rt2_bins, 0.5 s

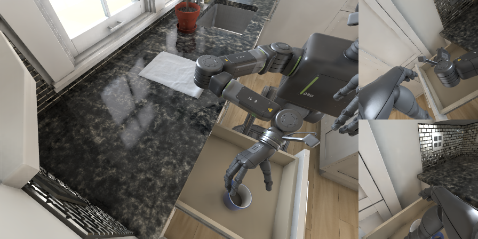R 593 -162 948, 64 33 -69, 56 -82 12, 96, tips 15 -12 123, 21 106 124, 4 107 125, -13 107 122, -28 104 102. L 365 -60 1132, 0 0 -100, -100 0 0, 96, tips 15 12 123, 21 -106 124, 4 -106 125, -13 -107 122, -28 -104 102. Camera 790 -304 1453, -51 -26 -82, -47 88 2

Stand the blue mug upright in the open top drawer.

1 128 128 128 128 128 128 0 128 128 128 128 128 128 128 128 128 128 128 128 128 128 128 128 128 128 128 128 128 0 128 128 128 128 128 128 128 128 128 128 128 128 128 128 128
